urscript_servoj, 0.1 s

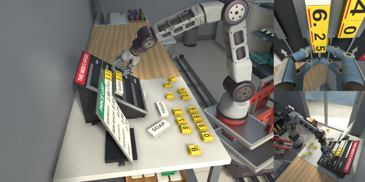R joints 24 12 99 -32 38 25, 865 -329 135, 38 -52 -77, 76 -30 58, 30, tips 19 -22 146, 18 24 146, -18 8 142, -18 -7 141. Torso joints 158. Base. Camera 1222 576 629, -38 -75 -55, -88 47 -4
servoj([0.4136, 0.2154, 1.7195, -0.5572, 0.6553, 0.4308])
rq_move(193)
set_thumb([0.019, -0.022, 0.146])
set_index([0.018, 0.024, 0.146])
set_middle([-0.018, 0.008, 0.142])
set_ring([-0.018, -0.007, 0.141])
set_torso([0.158])
set_base([0.000, 0.000, 0.0000])

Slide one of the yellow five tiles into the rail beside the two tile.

servoj([0.3789, 0.2192, 1.7179, -0.5819, 0.6779, 0.4731])
rq_move(224)
set_thumb([0.019, -0.011, 0.142])
set_index([0.018, 0.006, 0.140])
set_middle([-0.018, 0.007, 0.141])
set_base([0.000, 0.000, 0.0001])
